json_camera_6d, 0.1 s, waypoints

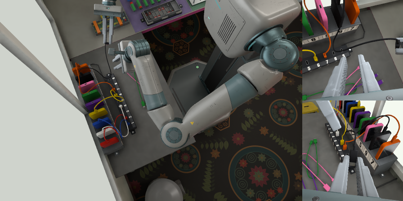R -212 -290 1150, -9 95 30, -99 -10 3, 16. L -164 -172 1106, -46 7 89, -16 -99 0, 25. Base. Camera 1226, 0 -29 -96
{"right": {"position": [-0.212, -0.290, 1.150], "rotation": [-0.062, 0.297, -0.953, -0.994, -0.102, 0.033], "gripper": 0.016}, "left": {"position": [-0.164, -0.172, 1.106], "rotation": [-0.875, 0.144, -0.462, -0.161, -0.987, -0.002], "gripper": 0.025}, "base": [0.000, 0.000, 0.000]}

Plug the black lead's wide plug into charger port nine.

{"right": {"position": [-0.183, -0.257, 1.165], "rotation": [-0.063, 0.302, -0.951, -0.995, -0.098, 0.035], "gripper": 0.000}, "left": {"position": [-0.139, -0.167, 1.111], "rotation": [-0.895, 0.115, -0.430, -0.074, -0.991, -0.111], "gripper": 0.025}, "base": [0.000, 0.001, 0.000]}
